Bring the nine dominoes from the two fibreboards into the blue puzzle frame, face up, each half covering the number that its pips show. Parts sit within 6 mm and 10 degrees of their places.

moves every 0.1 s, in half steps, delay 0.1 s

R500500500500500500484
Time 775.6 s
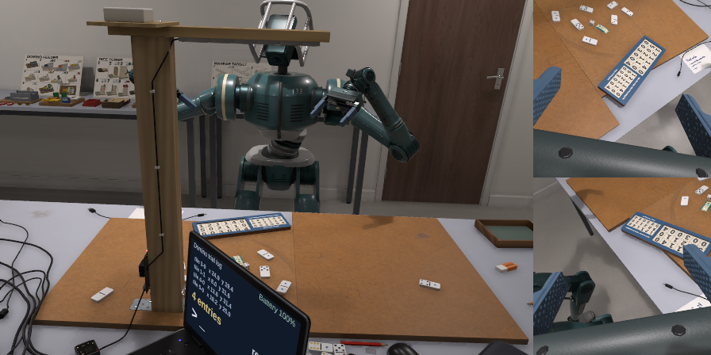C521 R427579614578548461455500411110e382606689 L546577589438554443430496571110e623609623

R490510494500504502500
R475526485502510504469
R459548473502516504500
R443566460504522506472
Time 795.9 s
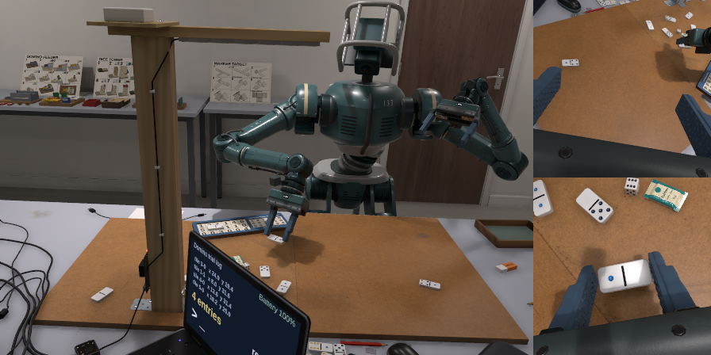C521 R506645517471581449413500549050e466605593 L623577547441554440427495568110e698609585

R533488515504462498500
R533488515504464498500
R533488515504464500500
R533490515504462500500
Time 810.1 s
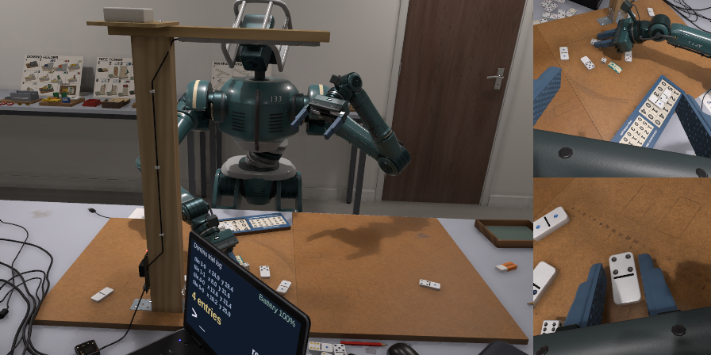C521 R481656477555560442427500432028e409615570 L528577550441554440427496568110e604609588

hold
R500498500
R500484500
R500468500
R500474500
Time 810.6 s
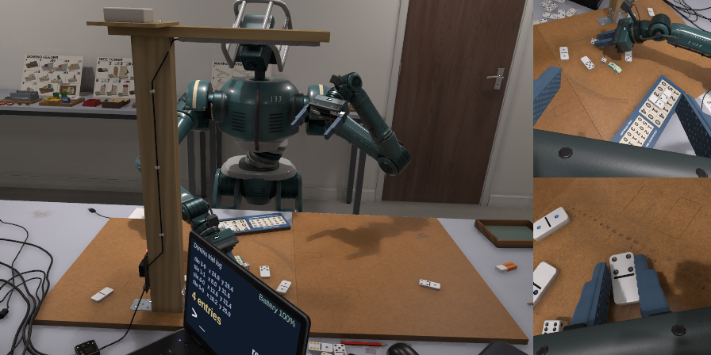C521 R481655477555560442427500432024e408614570 L528577550441554440427495568110e604609588

hold
hold
R500484514500494500500
R501470530500488500500
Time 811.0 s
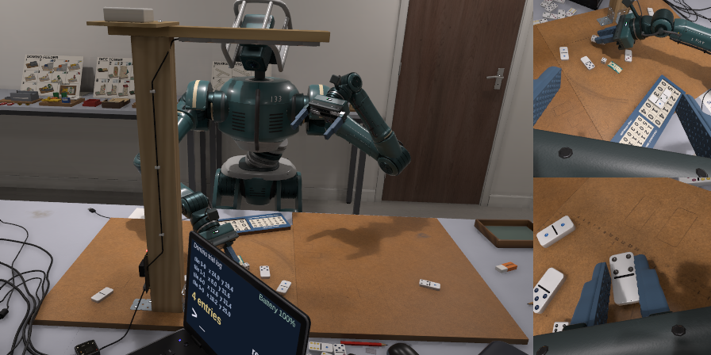C521 R481651477555560442427500432024e407613570 L528577550441554440427495568110e604609588

R500464552500478500500
R500472570500468500500
R501478580500464500500
R501484582500464500500
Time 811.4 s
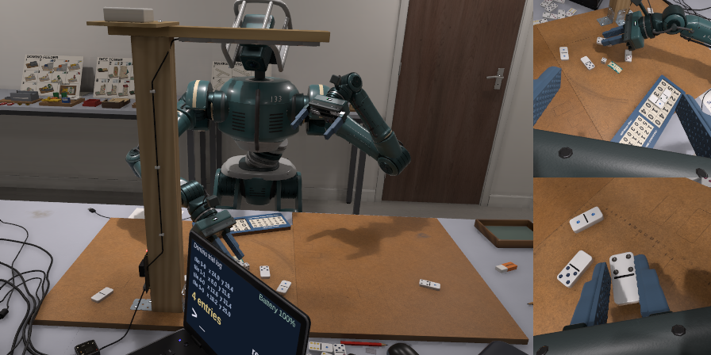C521 R481645487563560450438500421024e399611573 L528577550441554440427495568110e604609588

R501488580500464500500
R501492580500462500500
R503496580502462500500
R503496580502464500500
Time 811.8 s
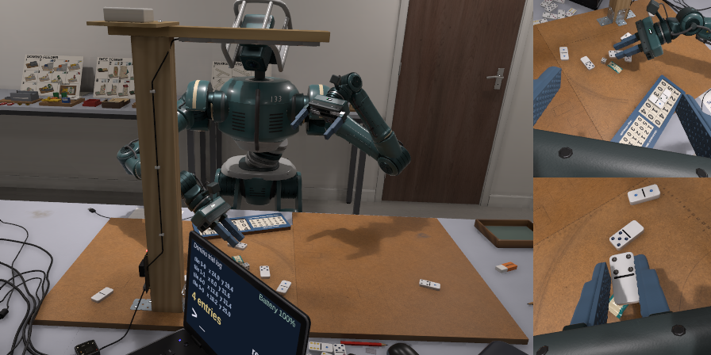C521 R481642504574560468461499408024e391612578 L528577550441554440427495568110e604609588

R501498580500464500500
R501502580500464500500
R501504580500464500500
R501506580502464500500
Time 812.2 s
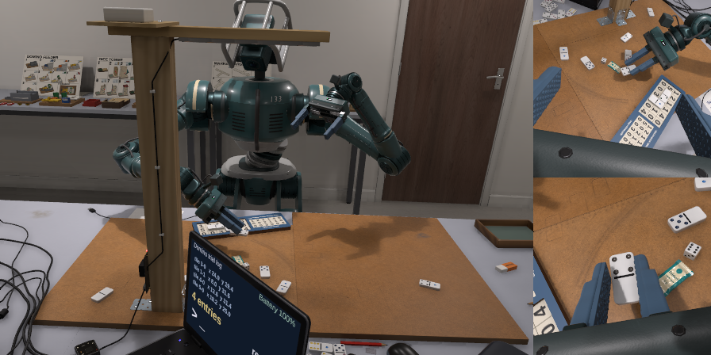C521 R482642521579560489486499401024e387612582 L528577550441554440427495568110e604609588

R499510578502464500500
R499514578500464498500
R501520576500466498500
R500524568500470500500
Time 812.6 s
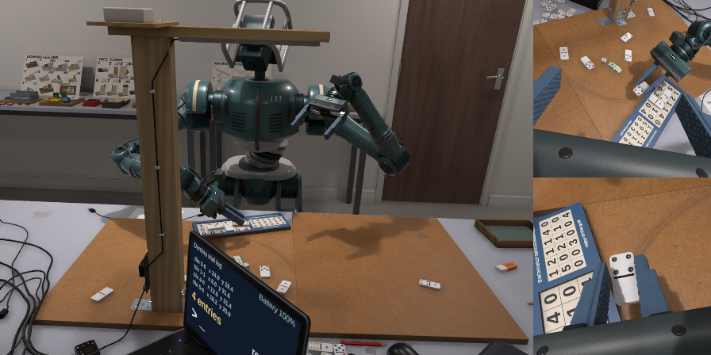C521 R482644538579560510513499401024e385614585 L528577550441554440427495568110e604609588

R500528548500478502500
R499526526502488500500
R500516512502494500500
hold
